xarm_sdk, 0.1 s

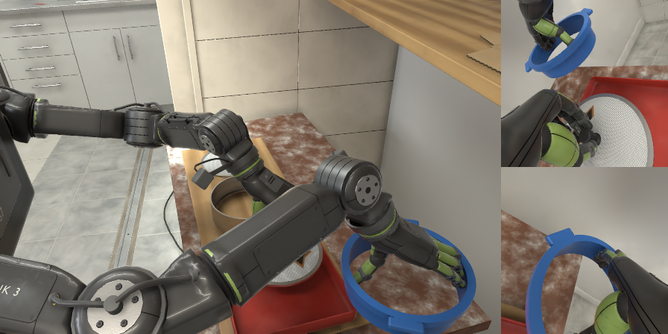R 697 -293 126, -5 1 -100, 98 -18 -5, 96, tips 13 -17 118, 21 130 107, 5 129 110, -13 129 105, -31 121 88. L 556 -130 105, 0 1 -100, -75 66 1, 14, tips 15 -33 124, 21 -62 125, 4 -62 126, -12 -56 122, -28 -59 109. Base. Camera 395 -653 612, 19 82 -54, 97 -26 -5
right.set_servo_cartesian([696.6, -293.1, 126.1, -177.0, 0.1, 79.8])
right.set_gripper_position(850)
right.move_thumb(13.4, -16.5, 118.1)
right.move_index(21.5, 129.8, 106.8)
right.move_middle(5.2, 128.8, 109.6)
right.move_ring(-13.1, 129.3, 105.3)
right.move_little(-30.6, 120.9, 88.0)
left.set_servo_cartesian([556.4, -129.7, 105.0, 179.5, 0.6, -131.1])
left.set_gripper_position(128)
left.move_thumb(15.4, -32.8, 124.1)
left.move_index(21.0, -62.2, 125.5)
left.move_middle(3.9, -62.2, 125.6)
left.move_ring(-12.5, -56.0, 121.8)
left.move_little(-27.8, -58.5, 109.3)
base.move(0.0, 0.0, 0.0)

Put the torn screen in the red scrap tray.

right.set_servo_cartesian([696.5, -292.8, 126.6, -177.1, 0.2, 79.9])
right.move_thumb(26.5, -56.6, 79.1)
right.move_index(21.4, 129.6, 106.9)
right.move_middle(4.2, 148.7, 93.6)
right.move_ring(-16.1, 141.3, 95.5)
right.move_little(-36.2, 127.9, 79.1)
left.set_servo_cartesian([558.0, -154.0, 88.7, 179.9, 0.6, -131.4])
left.set_gripper_position(1)
left.move_thumb(16.2, -45.1, 120.4)
left.move_index(20.5, -56.0, 124.1)
left.move_middle(3.9, -57.6, 123.5)
left.move_ring(-12.5, -55.9, 121.8)
left.move_little(-27.7, -58.8, 109.3)
base.move(0.1, 0.0, 0.0)
